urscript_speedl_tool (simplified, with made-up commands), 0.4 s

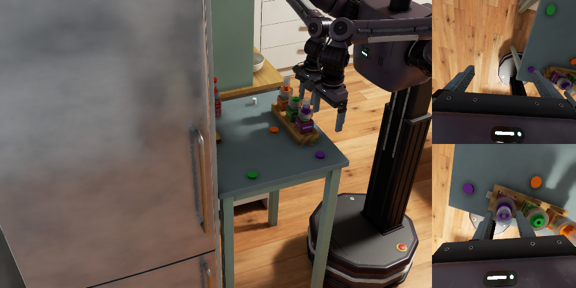R 321 1006 1600, -8 99 -8, -68 0 73, 44. L 321 864 1261, 0 100 0, -42 0 91, 110. Base. Camera 2058, -2 60 80, 100 3 0

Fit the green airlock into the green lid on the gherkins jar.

right: speedl(in_tool([0.046, 0.057, -0.077, 0.01, 0.00, -0.05]), a=5)
right: rq_move(152)
left: speedl(in_tool([-0.001, 0.000, 0.000, 0.00, 0.00, 0.00]), a=5)
left: rq_move(0)
set_base([0.000, 0.000, 0.000])
